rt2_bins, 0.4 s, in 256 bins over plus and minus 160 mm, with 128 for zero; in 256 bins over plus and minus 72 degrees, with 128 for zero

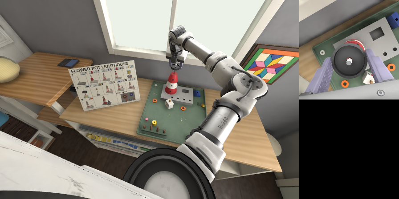R 893 67 267, 34 -7 -94, -17 -98 1, 57. Base. Camera 242 24 697, 60 20 -78, 32 -95 0

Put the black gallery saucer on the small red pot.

0 128 128 97 128 128 128 145 128 128 128
